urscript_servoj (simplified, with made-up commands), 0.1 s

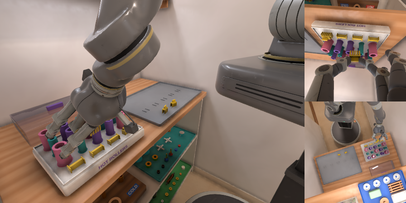R joints -69 34 15 125 -104 50 35, 286 472 166, 61 19 -77, -37 92 -7, 19, tips 0 -23 176, 30 95 176, 0 19 178, -30 95 176. Torso joints 861. Base. Camera -97 494 392, 79 -44 -43, -49 -87 -2
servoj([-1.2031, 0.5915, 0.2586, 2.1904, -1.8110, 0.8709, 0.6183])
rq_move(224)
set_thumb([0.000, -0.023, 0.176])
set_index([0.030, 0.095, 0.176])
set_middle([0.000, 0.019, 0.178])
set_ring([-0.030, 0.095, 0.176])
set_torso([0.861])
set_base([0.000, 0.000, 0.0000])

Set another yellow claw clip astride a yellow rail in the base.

servoj([-1.2107, 0.6703, 0.2499, 2.1883, -1.9403, 0.8810, 0.7381])
rq_move(248)
set_thumb([0.000, -0.016, 0.173])
set_middle([0.000, 0.007, 0.174])
set_ring([-0.030, 0.095, 0.177])
set_base([0.000, 0.000, 0.0005])
